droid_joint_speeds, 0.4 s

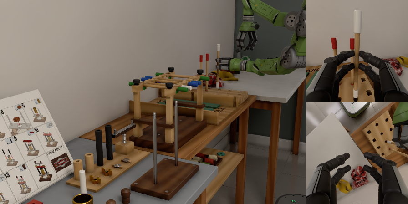R joints 21 -6 81 39 120 151 42, 503 -349 1037, 1 3 -100, 56 83 4, 33, tips 18 -25 146, 18 25 147, -18 24 146, -18 -25 147. L joints -47 9 10 60 64 40 8, 602 -168 969, 97 -25 0, -25 -97 0, 6, tips 18 10 146, 18 -12 146, -18 -12 146, -18 10 146. Torso joints 788. Base. Camera -85 1771 1301, 48 -84 -26, -87 -49 -2

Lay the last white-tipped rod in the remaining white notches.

[0.00, 0.00, 0.00, 0.00, 0.00, 0.00, 0.00, 0.74, 0.000, 0.000, 0.000, 0.000, 0.000, 0.000, 0.000, 0.000, 0.000, 0.000, 0.000, 0.000, 0.00, -0.03, 0.02, 0.03, 0.02, -0.01, -0.02, 1.00, 0.000, 0.000, 0.000, 0.000, 0.000, 0.000, 0.000, 0.000, 0.000, 0.000, 0.000, 0.000, 0.000, 0.000, 0.000, 0.000]
